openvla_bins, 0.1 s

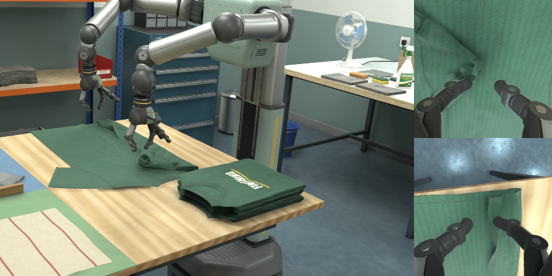R -477 -130 2300, 4 91 41, 78 -28 55, 27, tips 0 -23 145, 23 102 129, 0 22 147, -23 103 129. L -230 28 1885, -8 94 32, -77 15 -62, 30, tips 0 25 145, 23 -103 129, 0 -23 146, -23 -103 129. Base. Camera 733, 8 -94 -32

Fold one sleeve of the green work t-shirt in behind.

128 128 128 128 128 128 55 128 128 128 128 128 128 128 128 128 128 128 128 130 129 130 128 128 128 52 128 126 128 128 128 128 128 130 129 128 128 128 128 128 128
